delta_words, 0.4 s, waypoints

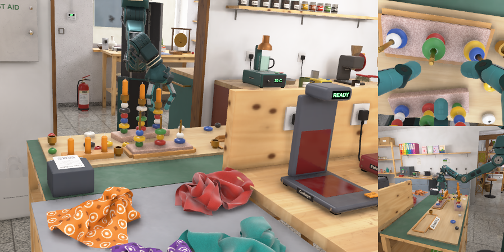R -101 332 1526, 0 100 0, -100 0 -6, 54, tips 0 -36 152, 31 18 152, -31 18 152. Base. Camera 525, 2 26 97, 100 -6 0

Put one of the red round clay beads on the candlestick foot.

R left 83 up 1 away 14 cw 17 close 9t500505500i496498500m504498500 B500500500
